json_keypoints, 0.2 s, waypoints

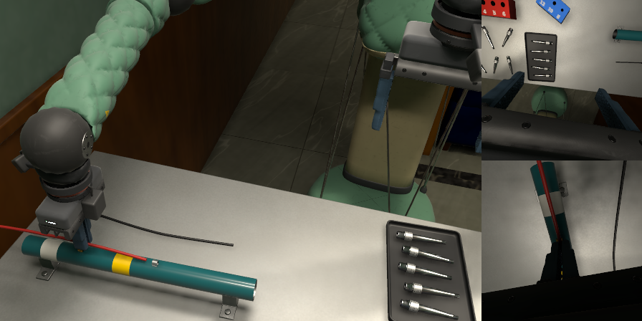R 1043 -437 941, 1 -7 -100, -99 -16 0, 4. L 893 24 1192, 0 0 -100, 0 -100 0, 110. Camera 1381 -28 1515, -70 -28 -65, -37 93 1
{"right": {"points": [1041.9, -428.1, 1061.0, 1054.8, -434.9, 941.2, 1031.3, -438.7, 941.3]}, "left": {"points": [893.2, 23.5, 1312.3, 893.1, -41.1, 1192.0, 893.1, 88.9, 1192.5]}}

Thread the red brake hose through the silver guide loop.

{"right": {"points": [1041.4, -421.4, 1060.7, 1052.5, -428.5, 941.0, 1032.7, -431.8, 941.1]}, "left": {"points": [893.1, 23.6, 1312.3, 893.0, -41.1, 1192.2, 893.0, 88.9, 1192.4]}}
